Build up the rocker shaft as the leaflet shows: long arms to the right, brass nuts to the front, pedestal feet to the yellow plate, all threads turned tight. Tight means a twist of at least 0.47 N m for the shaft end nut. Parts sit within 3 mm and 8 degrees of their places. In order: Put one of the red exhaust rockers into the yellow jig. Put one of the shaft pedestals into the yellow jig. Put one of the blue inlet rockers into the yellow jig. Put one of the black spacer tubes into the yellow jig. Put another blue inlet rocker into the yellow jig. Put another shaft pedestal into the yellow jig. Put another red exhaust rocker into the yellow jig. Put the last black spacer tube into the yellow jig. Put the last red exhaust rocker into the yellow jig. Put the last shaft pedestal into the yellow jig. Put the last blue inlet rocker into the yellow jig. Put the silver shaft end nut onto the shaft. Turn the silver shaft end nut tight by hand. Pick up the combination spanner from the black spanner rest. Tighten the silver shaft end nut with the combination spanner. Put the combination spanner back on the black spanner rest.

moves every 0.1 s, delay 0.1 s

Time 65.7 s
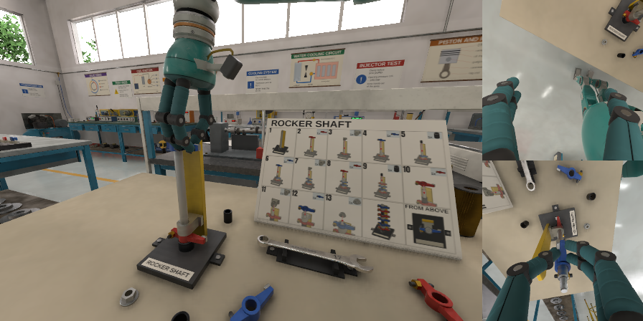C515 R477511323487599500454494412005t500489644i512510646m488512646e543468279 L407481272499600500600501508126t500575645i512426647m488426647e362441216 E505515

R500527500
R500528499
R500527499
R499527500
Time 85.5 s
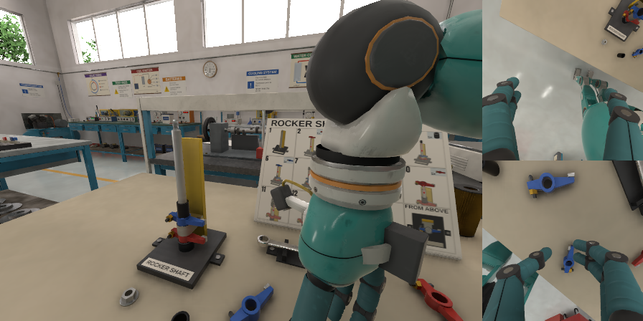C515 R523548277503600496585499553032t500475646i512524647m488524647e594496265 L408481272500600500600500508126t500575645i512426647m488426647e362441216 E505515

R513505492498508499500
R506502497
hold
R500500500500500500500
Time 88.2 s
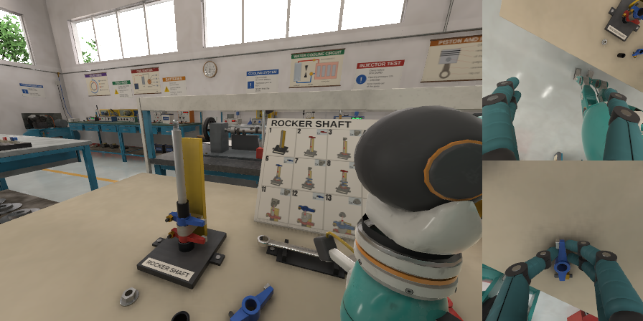C515 R531562273503600493593500538010t500485646i512511646m488513646e601504257 L408481272499600500600501508126t500575645i512426647m488426647e362441216 E505515

Rt500529484i500483491m500479490
Rt500530482i500479489m500477489
R500499500t500528483m500476489
R500496500t500525486i500481491m500478490
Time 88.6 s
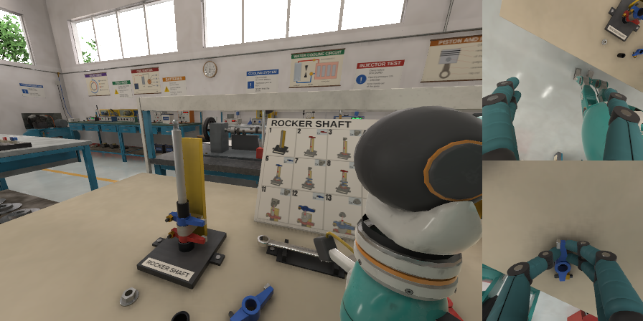C515 R531562273503600493593500538005t500489645i512511646m488512646e601504257 L408481272499600500600501508126t500575645i512426647m488426647e362441216 E505515

R500492500t500520490i500485493m500482492
R500488500t500519490e501491504
R500486500m500482492
R500487500t500521489i500484493m500481492
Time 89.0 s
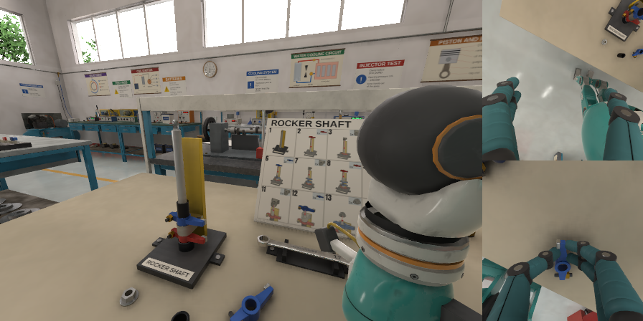C515 R531558273503600493593500538005t500489645i512511646m488512646e601501259 L407481272499600500600501508126t500575645i512426647m488426647e362441216 E505515

R500491500t500524487i500482491m500479490
R500495500t500526485i500480490m500477489
Rt500527484i500479489m500476488
hold
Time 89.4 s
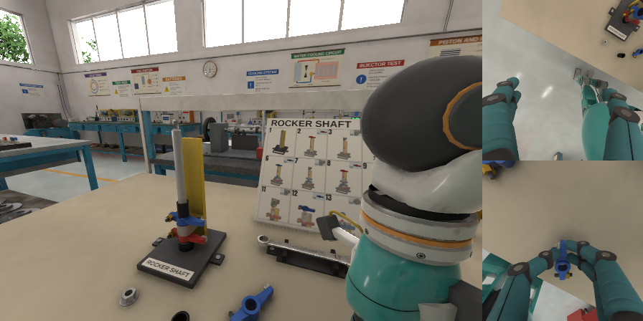C515 R531555273503600493593500538005t500489645i512510646m488512646e601499259 L407481272499600500600501508126t500575645i512426647m488426647e362441216 E505515

hold
R497495503500496500500
R493488507500491501500
R487479512500481502500
R482472516499471503500
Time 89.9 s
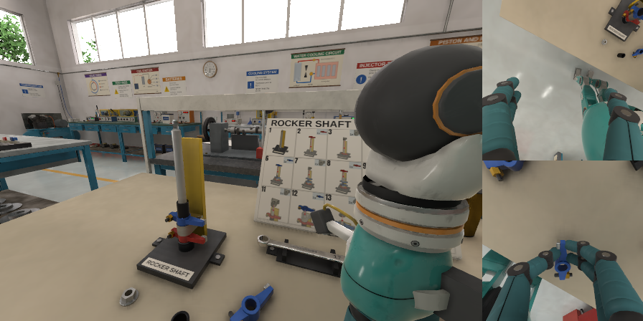C515 R529552275502600493588501547005t500489645i512510646m488512646e599496262 L408481272499600500600501508126t500575645i512426647m488426647e362441216 E505515

R480467519500463504500
R480466519500457504500
R481469518501455504500
R482470517501455505500
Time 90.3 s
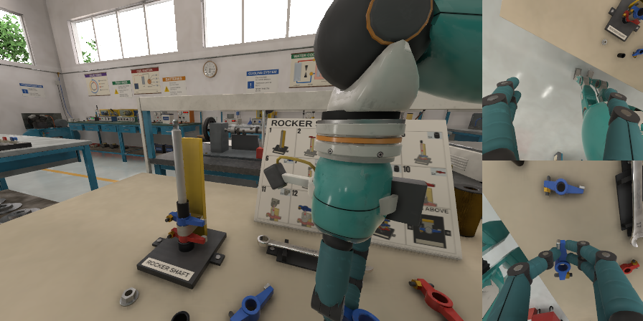C515 R520538283500600494548505588005t500489645i512510646m488512646e591487270 L408481272499600500600501508126t500575645i512426647m488426647e362441216 E505515

R483472515501456504500
R484473515502456504500
R484474515502456504500
R484474514503455503500
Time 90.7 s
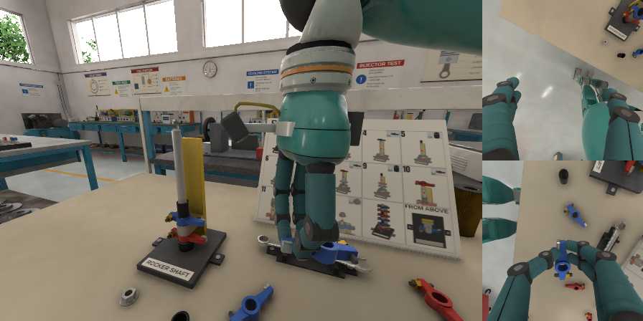C515 R514527289497600495491505600005t500489645i512510646m488512646e586482273 L408481272499600500600501508126t500575645i512426647m488426647e362441216 E505515

R485475514503455503500m500475487
R485475514503455503500
R485475514504455503500
R485476514504456503500e487474504
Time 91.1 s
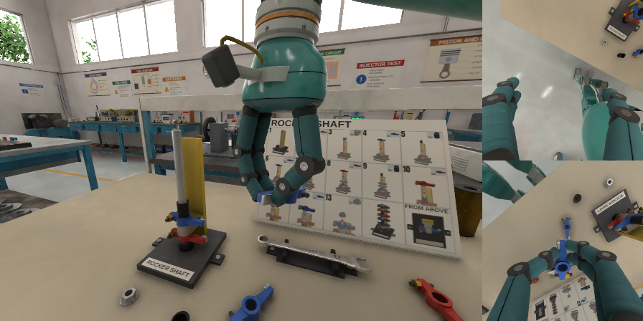C515 R506514296494600497425498566005t500489645i512510646m488512646e577473277 L408481272499600500600501508126t500575645i512426647m488426647e362441216 E505515

R485475515504456503500e486472504
R485474516505455503500e483480503
R483476515505455503500e480487504
R481474516505455502500e477485503
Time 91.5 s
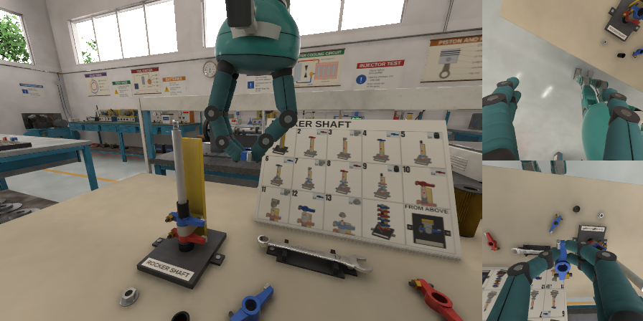C515 R499504303491600498401491504005t500489645i512510646m488512646e570464278 L408481272499600500600501508126t500575645i512426647m488426647e362441216 E505515

R480475518505456502500
R478474520506456502500
R477478522506459502500
R475483523506462501500
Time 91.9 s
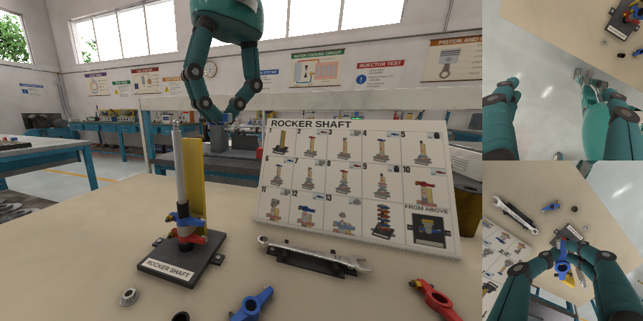C515 R491494310488599499415489448005t500489645i512510646m488512646e561459279 L408481272499600500600501508126t500575645i512426647m488426647e362441216 E505515

R472491525506467501500
R472497526505472501500
R481502518503483501500
R492503508502494500500
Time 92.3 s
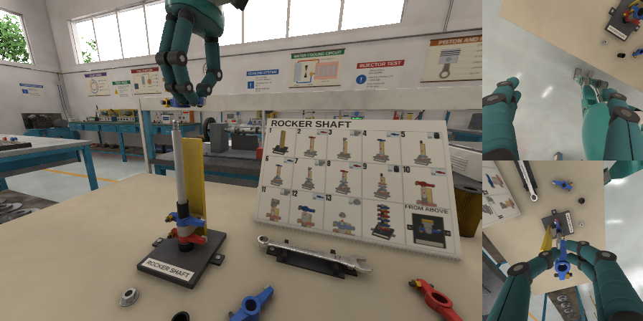C515 R480489321487599499451493413005t500489645i512510646m488512646e543454278 L408481272499600500600501508126t500575645i512426647m488426647e362441216 E505515

R499503503
R500502501501500501500
R500503500
R500503500
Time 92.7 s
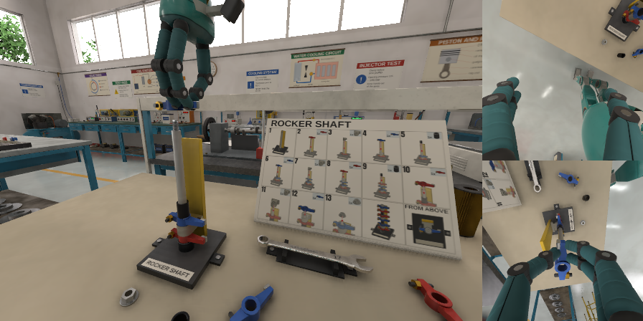C515 R477491323486599500456494411005t500489645i512510646m488512646e540455277 L408481272499600500600501508126t500575645i512426647m488426647e362441216 E505515

hold
hold
hold
R500501499t500528483m500477488
R500503499500500501500
